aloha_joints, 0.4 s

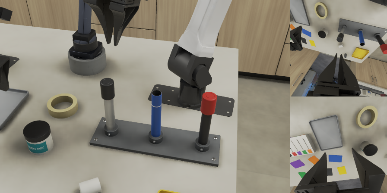R joints 42 12 95 73 90 36, 262 -85 104, 0 1 -100, -10 100 1, 75. L joints 35 -24 99 82 96 38, 216 179 227, 37 -14 -92, -3 99 -16, 10. Camera 676 387 499, -74 -24 -62, -31 95 0
[0.610, -0.415, 1.726, 1.437, 1.671, 0.655, 0.13, 0.728, 0.215, 1.652, 1.269, 1.568, 0.632, 1.00]

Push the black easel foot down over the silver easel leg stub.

[0.671, -0.240, 1.772, 1.415, 1.722, 0.694, 0.00, 0.728, 0.215, 1.652, 1.269, 1.568, 0.632, 1.00]
